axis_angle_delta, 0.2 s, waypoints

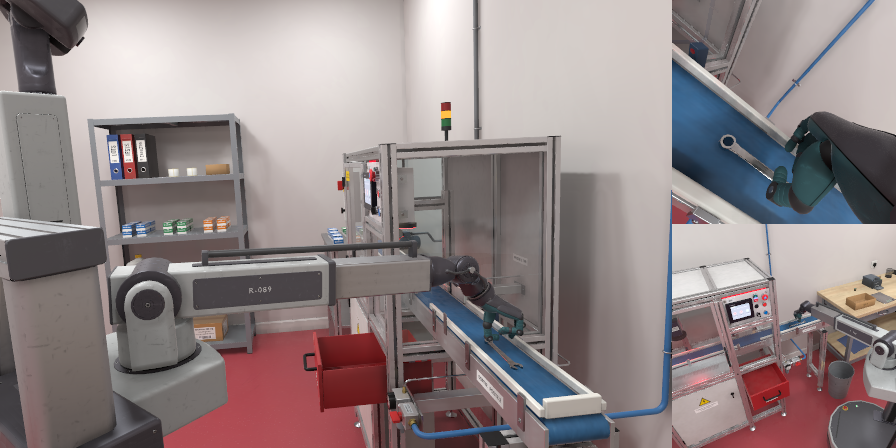R 719 -450 936, 2 -2 -100, 71 -71 3, 9, tips 17 28 104, 18 67 105, 6 36 87, -9 32 78, -18 32 71. Camera -377 -820 1397, 77 63 -13, 63 -78 -5

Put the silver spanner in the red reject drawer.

position: -1.0 0.1 -2.8; rotation: -0.41 -0.52 0.75 0.9; gripper: 0.9; thumb: 0.0 0.0 0.0; index: 0.0 -0.1 -0.1; middle: 0.0 0.0 0.0; ring: -0.1 -0.1 0.0; little: 0.1 0.1 0.0
